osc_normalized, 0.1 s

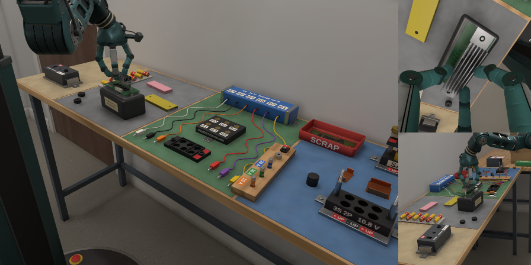R 92 375 932, 2 -1 -100, -67 -74 0, 35, tips 0 -28 153, 21 12 152, -21 12 152. Base. Camera 417 -583 1272, -5 87 -49, 100 7 2

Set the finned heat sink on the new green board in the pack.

[-0.003, -0.005, -0.025, 0.000, 0.000, 0.000, 0.73, 0.000, 0.000, 0.000, 0.000, 0.000, 0.000, 0.000, 0.000, 0.000, 0.000, 0.000, 0.000]
